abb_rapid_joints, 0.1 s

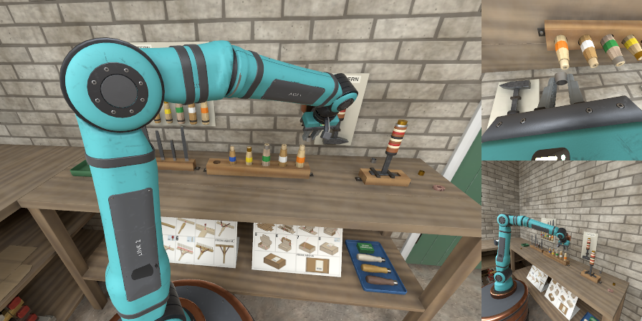R joints 76 2 101 34 66 -78, 336 -611 185, 55 -9 -83, 16 99 0, 22. Camera -296 -140 507, 83 -26 -49, -31 -95 -1
MoveAbsJ [75.6,1.7,101.5,34.4,65.8,-78.1], vmax, fine, tool0;
g_MoveTo 22.0;

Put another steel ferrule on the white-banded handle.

MoveAbsJ [70.2,-2.1,105.8,34.0,62.6,-73.6], vmax, fine, tool0;
g_MoveTo 0.0;
